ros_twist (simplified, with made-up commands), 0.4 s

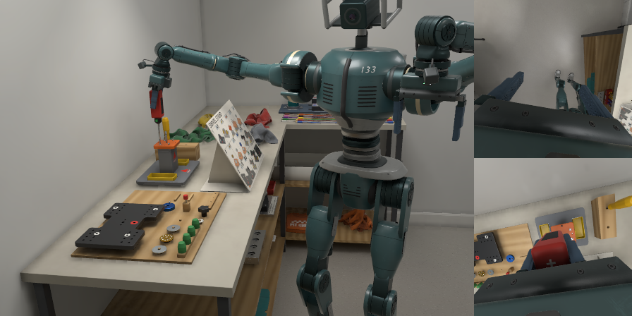R 240 -738 309, 11 -24 -97, -89 -45 0, 42. L 475 327 392, 0 0 -100, 0 -100 0, 110. Base. Camera 1488 565 673, -76 -56 -32, -58 81 -4

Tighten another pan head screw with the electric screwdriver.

right_twist: {linear: {x: 0.000, y: 0.000, z: 0.000}, angular: {x: 0.00, y: 0.00, z: 0.00}}
right_gripper: {position: 0.032}
left_twist: {linear: {x: 0.000, y: 0.000, z: 0.000}, angular: {x: 0.00, y: 0.00, z: 0.00}}
left_gripper: {position: 0.110}
cmd_vel: {linear: {x: 0.000, y: 0.000}, angular: {z: 0.000}}
